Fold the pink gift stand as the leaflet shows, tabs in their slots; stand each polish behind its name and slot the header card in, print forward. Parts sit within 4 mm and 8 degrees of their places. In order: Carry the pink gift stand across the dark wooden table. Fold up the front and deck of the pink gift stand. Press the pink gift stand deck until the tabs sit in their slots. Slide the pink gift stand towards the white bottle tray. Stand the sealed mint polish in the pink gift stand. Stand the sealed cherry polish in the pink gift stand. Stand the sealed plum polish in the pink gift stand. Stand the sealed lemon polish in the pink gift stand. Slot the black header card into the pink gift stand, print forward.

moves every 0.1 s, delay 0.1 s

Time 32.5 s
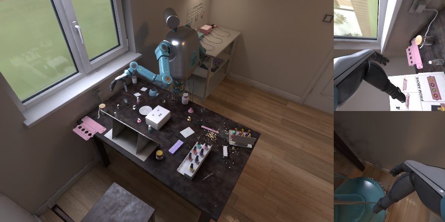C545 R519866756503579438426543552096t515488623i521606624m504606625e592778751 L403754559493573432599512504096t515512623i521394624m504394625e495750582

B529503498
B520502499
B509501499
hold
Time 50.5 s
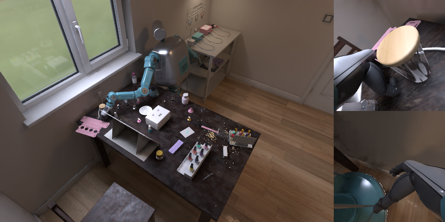C545 R506898762502578438426543552096t515488623i521606624m504606625e578804769 L367830551497600502553500585022t517479607i517427608m506457574e446794602

hold
hold
hold
hold
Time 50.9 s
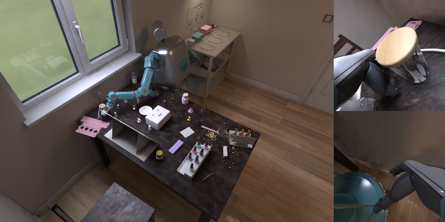C545 R506898762502578438426543552096t515488623i521606624m504606625e578804769 L367830551497600502551500586022t517479607i517427608m506457574e446795602

Li500501500
hold
hold
hold
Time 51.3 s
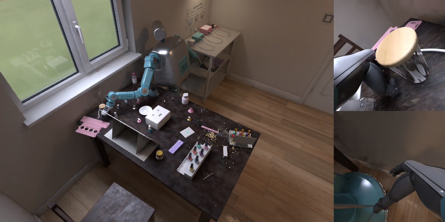C545 R506898762502578438426543552096t515488623i521606624m504606625e578804769 L367830551497600502551500586022t517479607i517427608m506457574e446795602

Li499500500
hold
hold
hold
